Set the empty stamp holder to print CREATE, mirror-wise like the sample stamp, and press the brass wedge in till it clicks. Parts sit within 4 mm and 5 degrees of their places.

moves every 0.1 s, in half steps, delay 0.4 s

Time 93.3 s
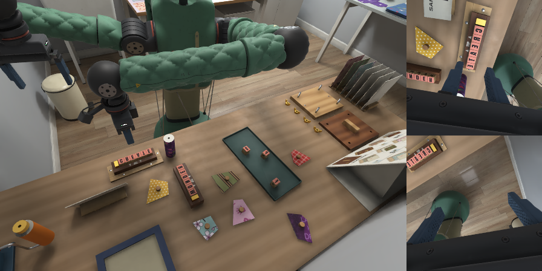C551 R395594367500600500402500478110e305577446 L447630351500600500454500589037e567570395

hold
hold
hold
hold
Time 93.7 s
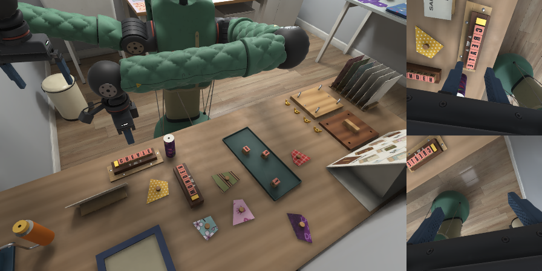C551 R395594367500600500402500478110e305577446 L448630350500600500454500589037e567570395

hold
hold
hold
hold
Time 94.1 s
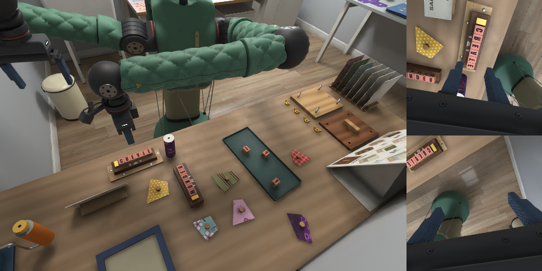C551 R395594367500600500402500478110e305577446 L448630350500600500454500589037e567570395

hold
hold
hold
hold
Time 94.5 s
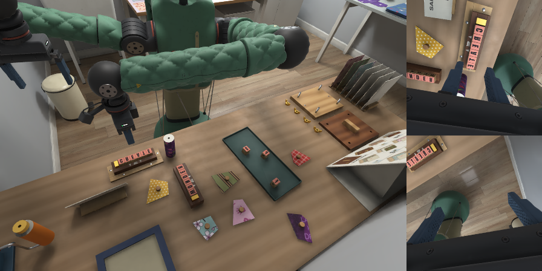C551 R395594367500600500402500478110e305577446 L448630350500600500454500589037e567570395

done
